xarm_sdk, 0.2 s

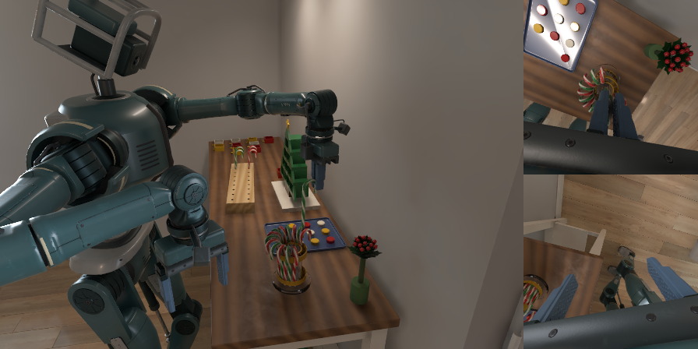R 302 -345 240, 0 0 -100, -77 -64 0, 96. L 547 -15 299, 1 0 -100, 41 -91 0, 8. Base. Camera 458 -819 679, -6 91 -40, 100 6 -3
right.set_servo_cartesian([301.6, -344.7, 240.0, -179.8, -0.1, -50.1])
right.set_gripper_position(742)
left.set_servo_cartesian([547.0, -15.4, 299.3, 179.9, -0.3, 24.0])
left.set_gripper_position(61)
base.move(0.0, 0.0, 0.0)

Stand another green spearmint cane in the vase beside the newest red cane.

right.set_servo_cartesian([301.5, -344.5, 239.9, -179.7, -0.2, -50.1])
left.set_servo_cartesian([550.0, -18.1, 295.3, 179.9, -0.3, 22.5])
left.set_gripper_position(42)
